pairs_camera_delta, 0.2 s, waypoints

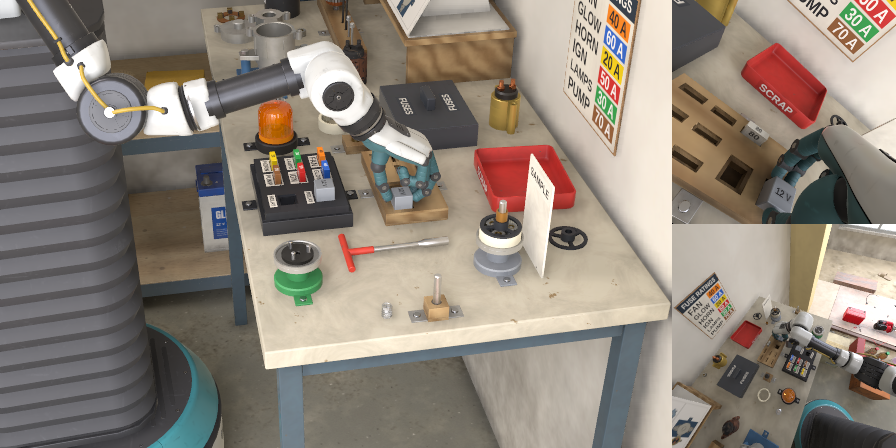R 99 -49 1584, 1 83 56, 98 -11 15, 26, tips 16 26 125, 24 67 126, 6 68 125, -10 40 66, -22 39 59. Base. Camera 895, -1 -83 -56

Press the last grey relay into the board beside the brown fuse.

position x=+0 y=+1 z=+1 grip=-17 thumb thumb_x=+1 thumb_y=+15 thumb_z=-4 index index_x=-1 index_y=-7 index_z=-2 middle middle_x=+0 middle_y=-6 middle_z=-2 ring ring_x=+0 ring_y=+1 ring_z=-2 little little_x=+1 little_y=+0 little_z=-1 | base forward=+0 left=+0 turn_left=+0.0
